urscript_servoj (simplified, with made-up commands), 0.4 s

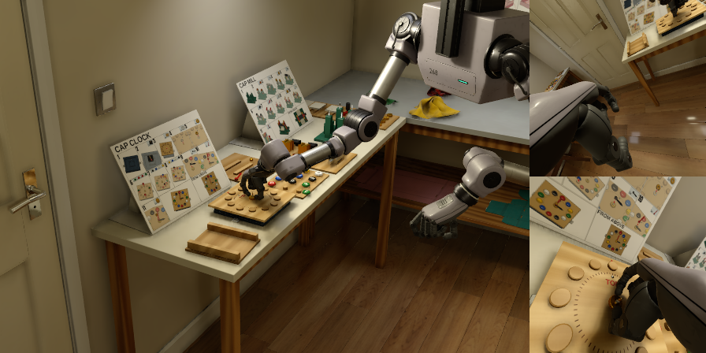R joints 30 -3 50 -40 -81 95, 568 -346 37, 1 1 -100, 6 -100 -1, 10, tips 14 29 108, 22 61 109, 5 45 63, -12 43 56, -28 40 51. L joints -9 39 127 45 -73 -7, 420 330 173, 0 0 -100, -87 50 0, 28, tips 16 -17 109, 24 -76 110, 5 -43 74, -11 -40 66, -27 -38 59. Torso joints 619. Base. Camera 1545 1363 1037, -47 -78 -42, -86 51 0
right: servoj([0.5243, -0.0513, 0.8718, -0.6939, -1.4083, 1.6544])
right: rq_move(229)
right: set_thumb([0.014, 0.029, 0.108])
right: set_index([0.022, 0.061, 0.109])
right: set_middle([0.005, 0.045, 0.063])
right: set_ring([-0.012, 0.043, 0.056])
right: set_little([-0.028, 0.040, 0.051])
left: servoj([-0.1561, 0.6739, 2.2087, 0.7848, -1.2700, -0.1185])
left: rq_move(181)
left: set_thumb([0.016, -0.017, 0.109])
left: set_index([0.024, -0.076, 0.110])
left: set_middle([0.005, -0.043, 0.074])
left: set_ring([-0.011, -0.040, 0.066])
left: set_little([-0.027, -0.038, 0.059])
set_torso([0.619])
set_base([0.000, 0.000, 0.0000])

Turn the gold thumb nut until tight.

right: servoj([0.7203, -0.0569, 0.5283, -0.6359, -1.5425, 2.0743])
right: rq_move(225)
right: set_thumb([0.014, 0.028, 0.108])
right: set_index([0.022, 0.062, 0.109])
right: set_little([-0.028, 0.040, 0.052])
left: servoj([-0.1646, 0.6846, 2.2130, 0.7899, -1.2625, -0.1119])
left: rq_move(182)
left: set_thumb([0.016, -0.018, 0.108])
left: set_ring([-0.012, -0.040, 0.066])
set_base([0.000, 0.000, 0.0001])
